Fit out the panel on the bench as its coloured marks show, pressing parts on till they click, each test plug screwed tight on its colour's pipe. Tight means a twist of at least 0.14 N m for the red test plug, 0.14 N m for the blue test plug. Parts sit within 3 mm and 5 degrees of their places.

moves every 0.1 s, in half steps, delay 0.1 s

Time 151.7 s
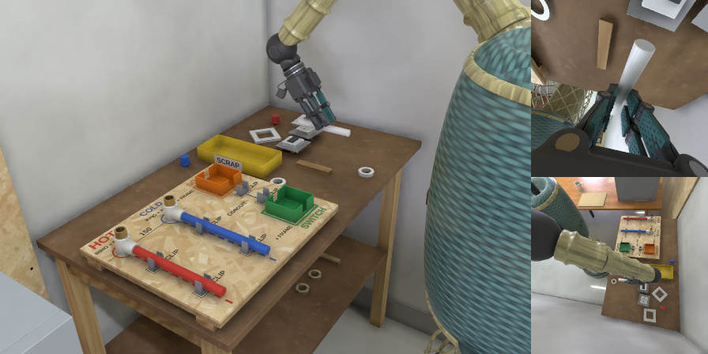C530 R534647585549582470557496582018e576510565

R429500413e456502472
R429500413497500502500
R428500411
R429500410
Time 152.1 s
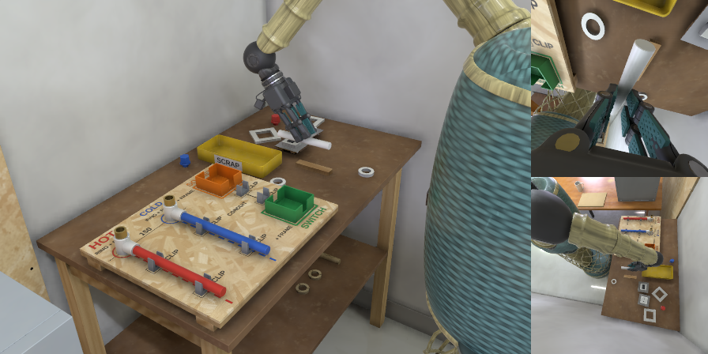C530 R519647566549582469556498583018e565510557

R431500412498502501500
R429500413497502502500
R427500414e456512470
R430502415497500502500
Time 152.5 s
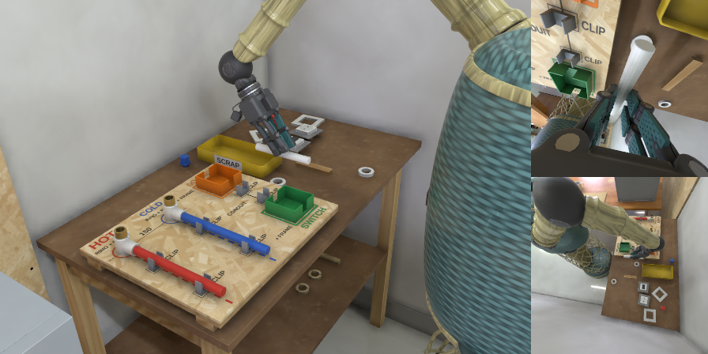C530 R505647549549581468557499582018e557511550

R435510418
R442518428
R458526451
R477530475
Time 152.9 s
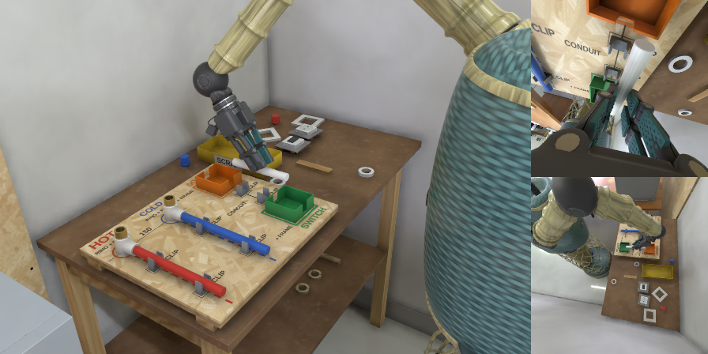C530 R492649532548581467556500583018e546514543

R491518491
R499506498
hold
hold
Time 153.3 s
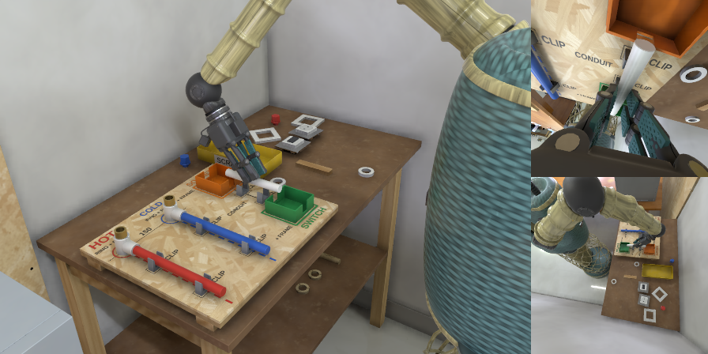C530 R489653528548581467557501582018e543518542

R500502503501500502500
R499502506501502502500
R499504506501502502500
R500506503
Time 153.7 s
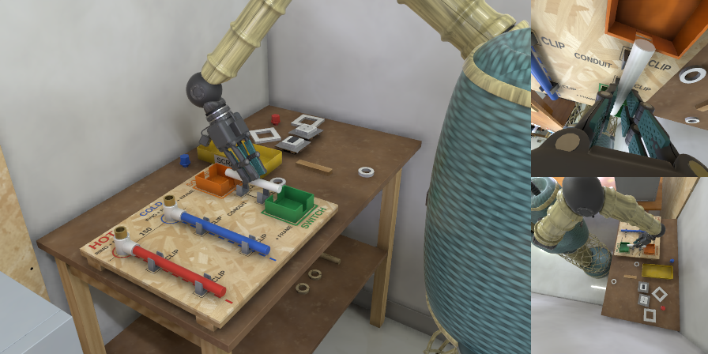C530 R488654529547582467557501582018e543517542

R500512500
R499516498
R499518498
R500518500
